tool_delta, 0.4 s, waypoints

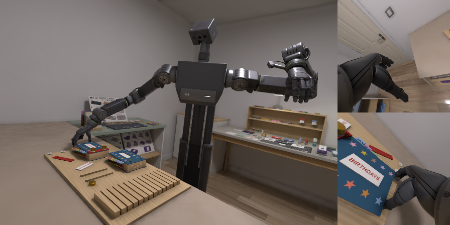R -472 355 999, -1 100 0, -69 0 -72, 70, tips 13 -2 105, 20 80 105, 5 81 106, -8 34 55, -18 33 50. L 428 -19 610, 0 100 0, 29 0 96, 81, tips 13 10 103, 18 -89 104, 3 -90 105, -11 -90 102, -24 -88 86. Base. Camera 400, 1 12 99, 99 -10 0

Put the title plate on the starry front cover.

R490504475500500500501t501500500i501499500m500500500r500500500l500500500 L500500500 B500500500
